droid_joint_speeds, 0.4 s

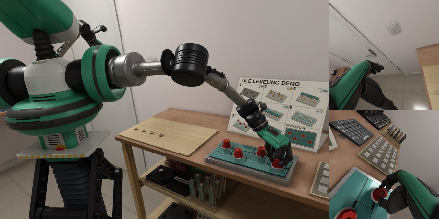R joints 75 114 -117 84 58 -57 115, 65 -770 911, 1 0 -100, -54 -84 0, 18, tips 13 30 123, 24 65 125, 6 62 124, -10 40 61, -21 39 55. L joints 85 19 -49 87 47 -107 47, 548 61 1295, 0 0 -100, -100 0 0, 96, tips 15 12 123, 21 -106 124, 4 -106 125, -13 -107 122, -28 -104 102. Torso joints 375. Base. Camera -705 -555 1412, 92 21 -33, 18 -97 -13

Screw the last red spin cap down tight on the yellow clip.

[0.09, -0.72, -0.24, -1.10, 1.24, -0.77, 0.76, 0.97, 0.000, -0.003, 0.003, 0.000, 0.000, 0.000, 0.000, 0.000, 0.000, 0.000, 0.001, -0.007, -0.001, 0.002, -0.006, 0.00, 0.00, 0.00, 0.00, 0.00, 0.00, 0.00, 0.00, 0.000, 0.000, 0.000, 0.000, 0.000, 0.000, 0.000, 0.000, 0.000, 0.000, 0.000, 0.000, 0.000, 0.000, 0.000, 0.000, 0.000, 0.000, 0.000]
